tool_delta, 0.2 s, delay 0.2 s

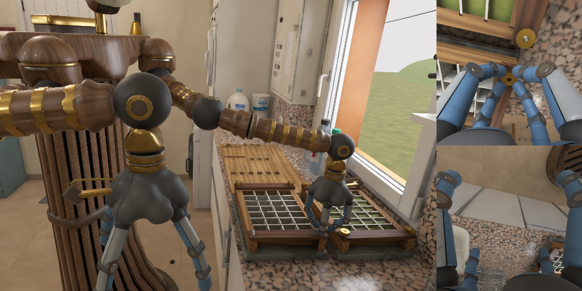R -105 374 411, 0 100 0, 45 0 89, 195, tips 0 -110 179, 109 0 179, 0 109 179, -109 0 179. L 377 575 807, 0 100 0, 89 0 -46, 22, tips 0 21 178, 21 0 178, 0 -21 179, -21 1 178. Base. Camera 697, 1 35 94, 100 -4 0

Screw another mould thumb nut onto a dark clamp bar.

R500500500500500500500r500500500 L501500508500500505485t500491495i487500493m500515492r514501492 B500500500
